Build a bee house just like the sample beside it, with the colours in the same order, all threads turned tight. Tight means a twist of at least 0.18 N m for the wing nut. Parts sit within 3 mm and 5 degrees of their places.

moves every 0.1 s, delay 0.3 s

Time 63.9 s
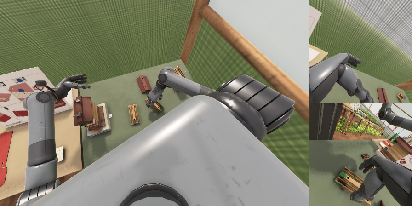C565 R501661325500600500426500432071t516503624i528591625m506591625r487540566e586604291 L401621340580540545556475421096t517513622i529394623m506393625r482393621e409608215

hold
R500505500
R501510500t500504500i500498500m500498500
R501514500t500502500
R500515500t500502500
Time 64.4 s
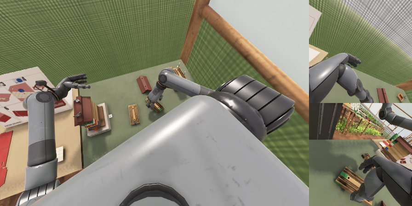C565 R501662325500600500426500432071t516503624i528591625m506591625r487540566e586604291 L401621340580540545556475421096t517513622i529394623m506393625r482393621e409608215

R500513500t501507500i500496500m500496499r500500499
R500509500t500504500i500495500m500495500r500500501
R500504500t500504500i500495500m500495500
Rt500504500i500495500m500495500r500500501
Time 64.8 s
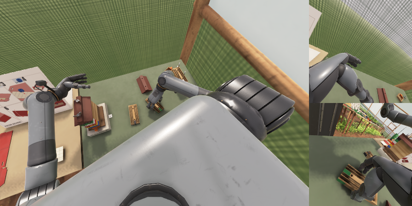C565 R502669325500600500426500432065t517506624i527588625m506588625r487540566e584605290 L401621340580540545556475421096t517513622i529394623m506393625r482393621e409608215

Ri500495500m500495500
Rt500499500i500495500m500495500
Rt500503500i500499500m500499500
Rt500509500i500498500m500498500r500500497
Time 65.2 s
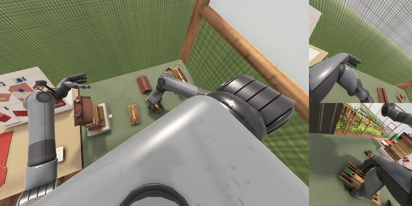C565 R502670325500600500426500432056t517510624i527583625m506583624r487540567e584605290 L401621340580540545556475421096t517513622i529394623m506393625r482393621e409608215

Rt501516499i500496500m500496499
Rt501514499r500500497
Rt501514498i499493499m500493498r500500497
Ri499492499r500500497
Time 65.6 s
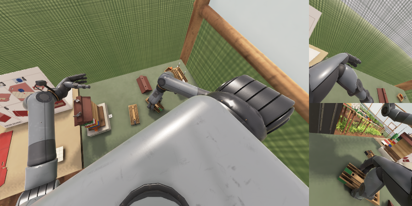C565 R502670325500600500426500432054t517511624i527582625m506582625r487540565e584605290 L401621340580540545556475421096t517513622i529394623m506393625r482393621e409608215

Rm500492499r500500497
R500497500r500500497
R500493500e500501498
R502485501m500494499r500501497
R504476503
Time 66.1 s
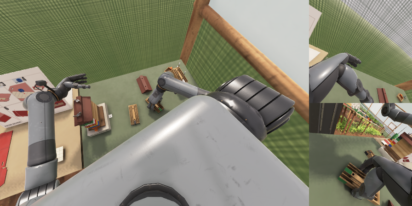C565 R502670325500600500426500432053t517512623i527581625m506581624r487540561e584605290 L401621340580540545556475421096t517513622i529394623m506393625r482393621e409608215

R508466508500501500500
R512459512500502500500r500501499
R516456517500504500500
R518455520499505500500
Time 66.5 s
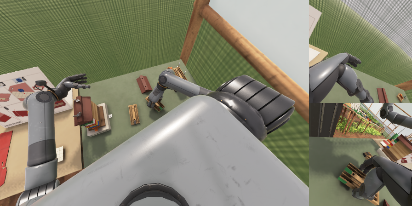C565 R503662326500600500426500432053t517512623i527581625m506581625r487541558e587603291 L401621340580540545556475421096t517513622i529394623m506393625r482393621e409608215

R521457523499506500500e508490504
R524461525500507500500e507491503
R527465528500508500500e508490504
R530468531500508500500e507490505
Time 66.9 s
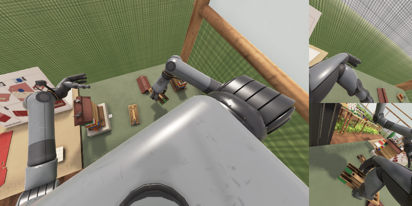C565 R510642334500600500422500437053t517512623i527581625m506581625r487542557e592597293 L401621340580540545556475421096t517513622i529394623m506393625r482393621e409608215

R532474533500509500500
R534479535500510500500
R535484537500510500500
R535488537500510500500
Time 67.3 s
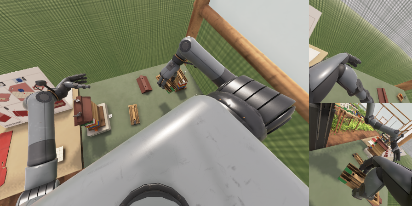C565 R523627346499600500415500447053t517512623i527581625m506581625r487542557e595593294 L401621340580540545556475421096t517513622i529394623m506393625r482393621e409608215

R533493534500508499500
R530498530500506499500
R522502522500504499500
R514504514
